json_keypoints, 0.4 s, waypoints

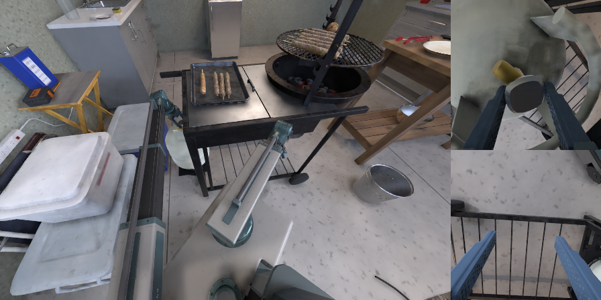R 62 -579 606, 0 0 -100, 72 69 0, 80. L 654 -514 619, -8 -32 -94, 10 -94 31, 49. Camera 3 -64 1298, 34 -50 -80, -83 -56 0
{"right": {"points": [62.4, -579.6, 725.9, 26.3, -613.8, 605.8, 98.6, -544.7, 606.0]}, "left": {"points": [664.2, -475.8, 732.4, 657.8, -546.9, 629.9, 650.6, -481.6, 608.4]}}

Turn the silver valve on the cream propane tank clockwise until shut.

{"right": {"points": [62.2, -579.7, 725.5, 26.8, -614.4, 605.3, 98.6, -544.7, 605.7]}, "left": {"points": [664.4, -474.6, 733.0, 654.4, -557.2, 635.2, 654.0, -471.1, 605.1]}}
